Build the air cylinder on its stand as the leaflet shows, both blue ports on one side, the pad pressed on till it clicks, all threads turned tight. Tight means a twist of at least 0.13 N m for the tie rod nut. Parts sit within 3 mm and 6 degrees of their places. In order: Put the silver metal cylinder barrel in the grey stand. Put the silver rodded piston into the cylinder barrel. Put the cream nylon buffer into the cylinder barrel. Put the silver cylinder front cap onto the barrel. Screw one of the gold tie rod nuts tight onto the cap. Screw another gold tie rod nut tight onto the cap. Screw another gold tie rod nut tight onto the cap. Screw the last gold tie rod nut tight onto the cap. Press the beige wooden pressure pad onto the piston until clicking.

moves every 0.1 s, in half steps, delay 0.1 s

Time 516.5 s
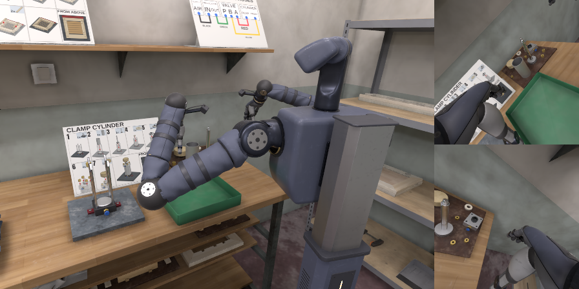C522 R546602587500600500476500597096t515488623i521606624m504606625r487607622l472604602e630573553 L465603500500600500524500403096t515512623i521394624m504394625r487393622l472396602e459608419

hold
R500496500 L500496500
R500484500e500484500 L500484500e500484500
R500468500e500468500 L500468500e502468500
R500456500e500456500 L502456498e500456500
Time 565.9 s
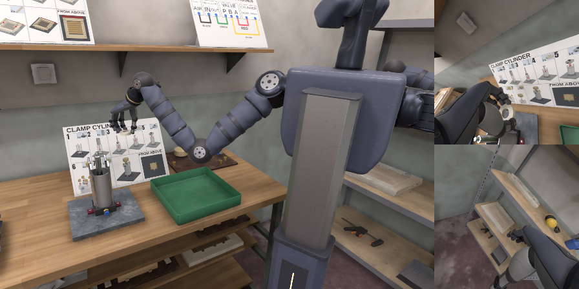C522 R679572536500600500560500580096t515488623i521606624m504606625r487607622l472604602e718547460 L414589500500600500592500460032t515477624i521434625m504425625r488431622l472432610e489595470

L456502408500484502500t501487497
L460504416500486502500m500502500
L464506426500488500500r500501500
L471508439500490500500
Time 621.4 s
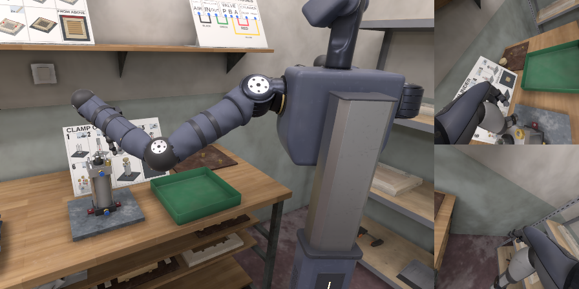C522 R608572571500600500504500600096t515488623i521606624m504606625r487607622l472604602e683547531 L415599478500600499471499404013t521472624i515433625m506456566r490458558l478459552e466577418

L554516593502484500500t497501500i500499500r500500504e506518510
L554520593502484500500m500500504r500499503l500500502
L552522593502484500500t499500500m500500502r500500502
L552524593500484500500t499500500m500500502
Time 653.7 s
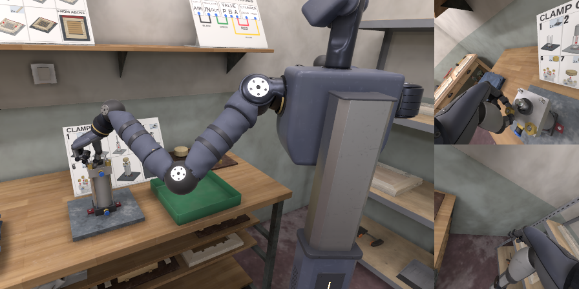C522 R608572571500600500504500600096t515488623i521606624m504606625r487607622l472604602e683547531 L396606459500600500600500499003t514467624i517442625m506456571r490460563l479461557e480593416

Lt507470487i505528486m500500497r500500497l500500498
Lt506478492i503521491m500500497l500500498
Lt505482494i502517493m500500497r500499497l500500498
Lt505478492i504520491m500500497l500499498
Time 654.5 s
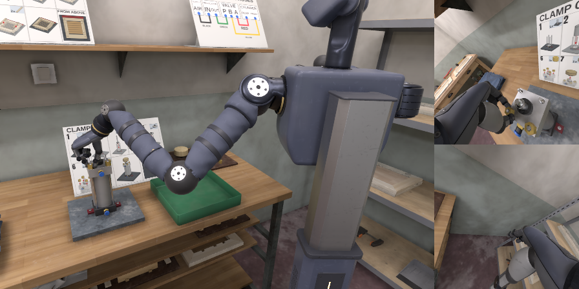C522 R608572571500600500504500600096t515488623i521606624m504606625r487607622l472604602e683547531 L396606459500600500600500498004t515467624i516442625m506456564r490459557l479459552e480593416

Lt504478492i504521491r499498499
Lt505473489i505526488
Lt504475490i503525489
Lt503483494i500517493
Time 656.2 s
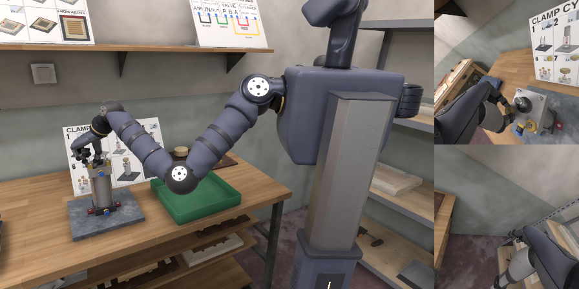C522 R608572571500600500504500600096t515488623i521606624m504606625r487607622l472604602e683547531 L396606459500600500599500484003t518466624i516441625m506455562r490457556l478458551e480592415

L500500500500564500500t502468485i507532483
L502500502500564500500t499469485
L502498502500560500500t497472487i506529485
L502498502500538500500t495478491i505525489
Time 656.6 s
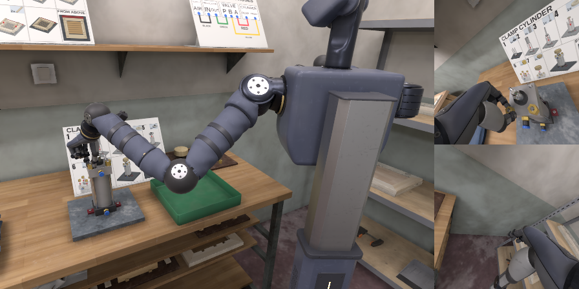C522 R608572570500600500504500600096t515488623i521606624m504606625r487607622l472604602e683547531 L396606458500600499580500440002t522465624i516441625m506455562r490457556l478458551e480589411

Lt495474489i506528486
Lt495471487i506531484
Lt495470485i507533482
hold
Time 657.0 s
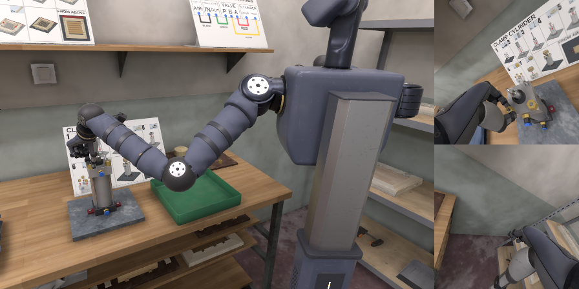C522 R608572570500600500504500600096t515488623i521606624m504606625r487607622l472604602e683547531 L396606458500600499573500432003t522466624i516441625m506455562r490457556l478458551e479587410

hold
L502498502500516498500t494470486
L502498502500530498500
L502498502500522500500
hold
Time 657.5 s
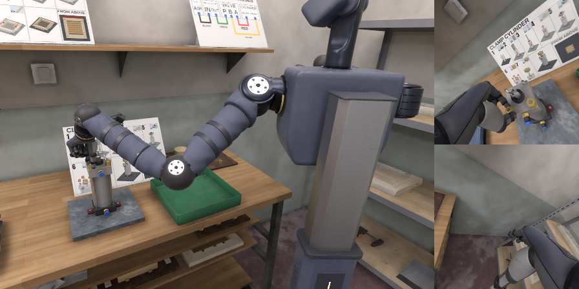C522 R608572570500600500504500600096t515488623i521606624m504606625r487607622l472604602e683547531 L396606458500600500566500424003t521466624i516441625m506455562r490457556l478458551e478586411

L502498500500502500500
Lt493469485
hold
hold
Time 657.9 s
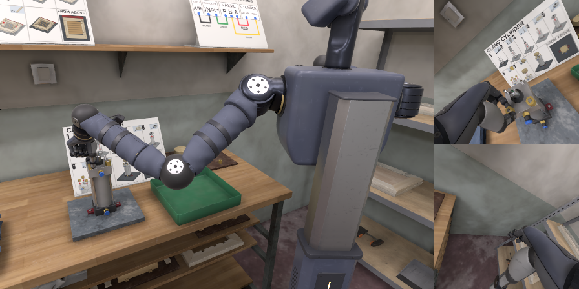C522 R608572571500600500504500600096t515488623i521606624m504606625r487607622l472604602e683547531 L396606458500600500563500422003t521466624i516441625m506455562r490457556l478458551e477586411

Lt495484494i503518493
L502494500t501500500i500501500
L502480500t500501500i500499500
L504462504500498500500t500503500i500498500
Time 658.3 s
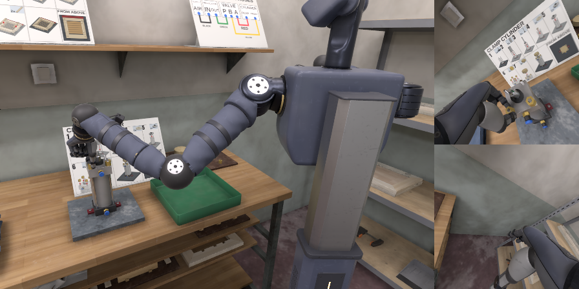C522 R608572571500600500504500600096t515488623i521606624m504606625r487607622l472604602e683547531 L396606458500600500563500422005t522467624i515439626m506455562r490457556l478458551e477586411

L515442515500496500500t500503499i500497499
L529432529500494500500t498507500i499493500m500501503r500502502l500501502
L544442548500490500500t496506501m500501504r500501504l500501503
L559464565500486500500t495504501m500503506r501503505l501503504
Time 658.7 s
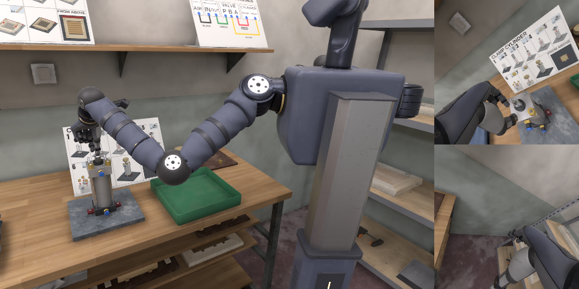C522 R608572570500600500504500600096t515488623i521606624m504606625r487607622l472604602e683547531 L400593463500600500566500425012t520472624i515434625m506456564r490458557l478459552e475583411

L568484575500486498500i500498500m500500507r500501506l501501505
L572498578500486498500m500500505r500500504
L570508577500488500500t498500500r500500504l500500503e500508508
L570514577500488500500t499500500m500500502r500500502e496506510
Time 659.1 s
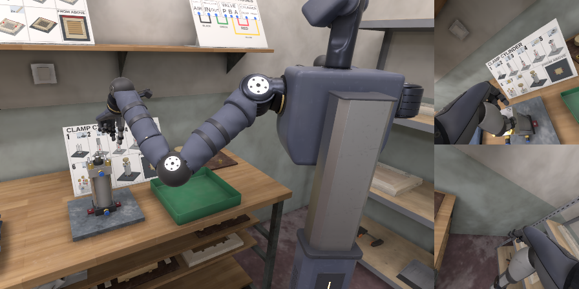C522 R608572571500600500504500600096t515488623i521606624m504606625r487607622l472604602e683547531 L415590480500600499574500432016t516475624i515431626m506457571r490459563l478460557e476584412

L570520577500486498500m500500502r500500502l500500502e491506518
L570522577502486498500m500500502
L568524577502486500500m500499502r500500501
L568528575500486500500
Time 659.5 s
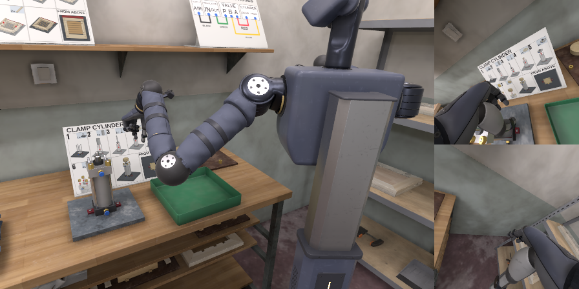C522 R608572571500600500504500600096t515488623i521606624m504606625r487607622l472604602e683547531 L430595497500600500580500440016t515475624i515431626m506457573r490459566l478461559e474586416

L569530573500488498500
L569530573500488498500
L566532575500486500500e461482556
L566534575500486500500e459476566
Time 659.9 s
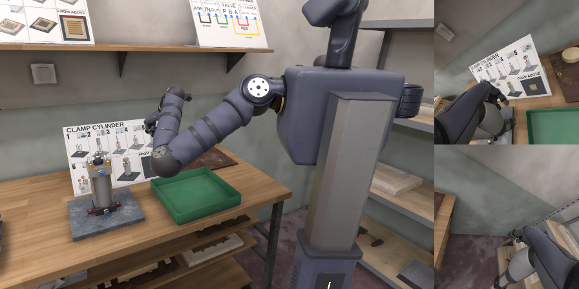C522 R608572570500600500504500600096t515488623i521606624m504606625r487607622l472604602e683547531 L446601513500600499586500449016t515475624i515431626m506457574r490460566l478461559e468585425

L569534573502486498500e458472574
L569534573502486498500e460470586
L565534569500488498500e469474593
L561532565500488498500e485490593
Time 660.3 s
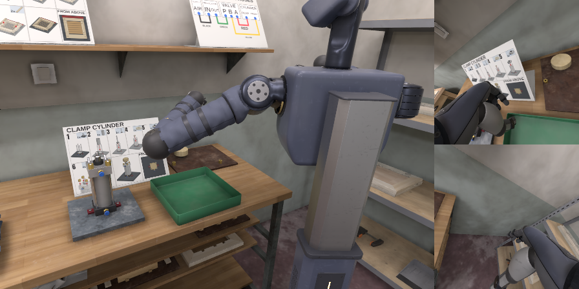C522 R608572571500600500504500600096t515488623i521606624m504606625r487607622l472604602e683547531 L460609530500600500591500458016t515475624i515431626m506457574r490460566l478461559e458579442

L559534563500488500500e507520594
R500500500 L559534563500488500500
L565536567500488498500
L569538571500488498500
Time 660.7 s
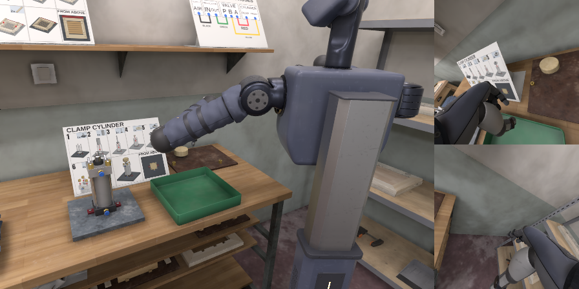C522 R608572571500600500504500600096t515488623i521606624m504606625r487607622l472604602e683547531 L473616544500600499595500467016t515475624i515431626m506457574r490460566l478461559e460582463

L569538573502488500500
L569538573502488500500
L569540573500488500500
L567542571500488500500
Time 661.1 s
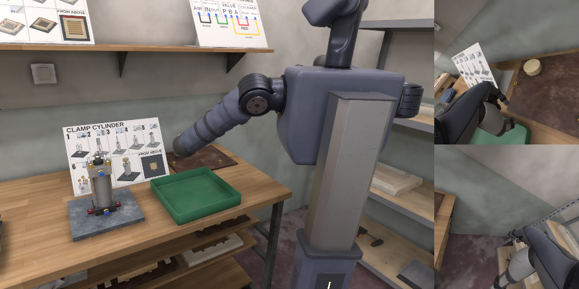C522 R608572571500600500504500600096t515488623i521606624m504606625r487607622l472604602e683547531 L488625560500600499597500476016t515475624i515431626m506457574r490460566l478461559e474595482

L565544569502488500500
L561546567502486500500
L555544559500488500500
L548542550500490500500
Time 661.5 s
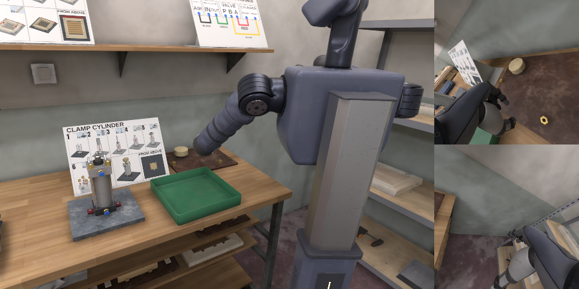C522 R608572571500600500504500600096t515488623i521606624m504606625r487607622l472604602e683547531 L502635576500600499599500487016t515475624i515431626m506457574r490460566l478461559e492600498

L538540540502492500500e546498534
L527538527
L515530517502498500500
L508522508
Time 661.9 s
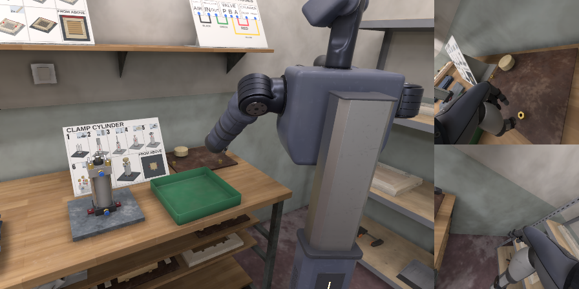C522 R608572571500600500504500600096t515488623i521606624m504606625r487607622l472604602e683547531 L509644584500600499600500491016t515475624i515431626m506457574r490460566l478461559e503600507

L504512502
hold
L500500500
L498500500
hold
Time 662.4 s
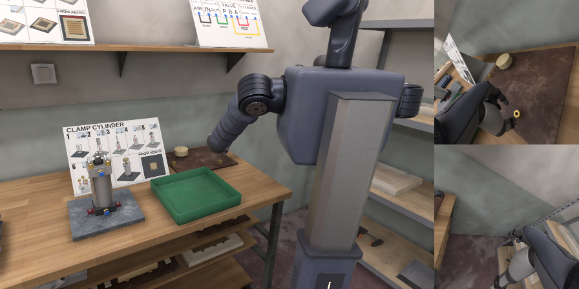C522 R608572571500600500504500600096t515488623i521606624m504606625r487607622l472604602e683547531 L510646584500600500600500491016t515475624i515431626m506457574r490460566l478461559e505601507

hold
hold
L502516500
L502534500
L502542498
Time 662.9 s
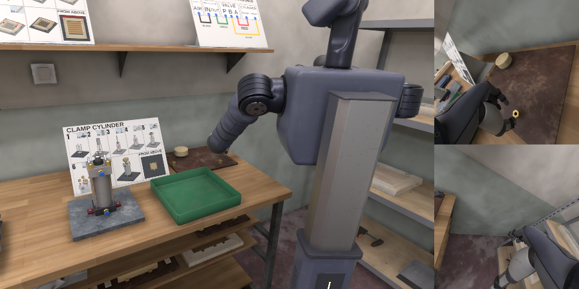C522 R608572571500600500504500600096t515488623i521606624m504606625r487607622l472604602e683547531 L510648584500600500600500491016t515475624i515431626m506457574r490460566l478461559e505601507

L500540498
L500530500
L500518500
hold
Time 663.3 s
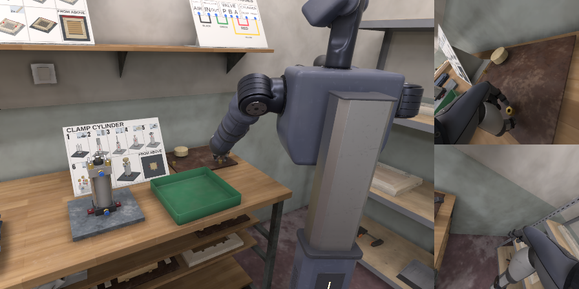C522 R608572571500600500504500600096t515488623i521606624m504606625r487607622l472604602e683547531 L510656584500600500600500492016t515475624i515431626m506457574r490460566l478461559e507603506

L500502500
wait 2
Lt500496500i500505500
Lt500495500i500506500
Li500506500
